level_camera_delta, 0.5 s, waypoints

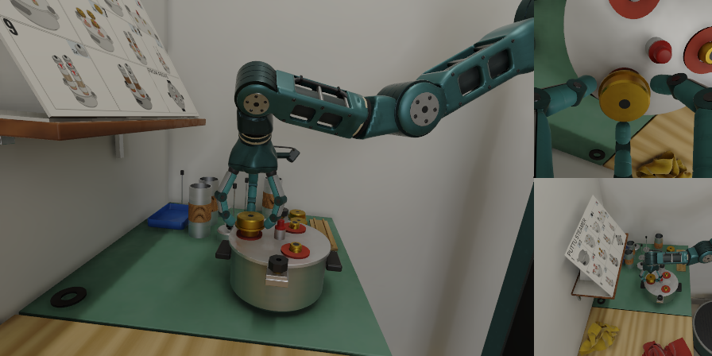R -19 195 506, 0 100 0, 1 0 -100, 64, tips 0 -40 153, 35 20 152, -34 20 152. Base. Camera 341, 2 22 97, 100 -7 0

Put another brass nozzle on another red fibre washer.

R500475500500500500499t500500499i500500500m500500500 B500500500
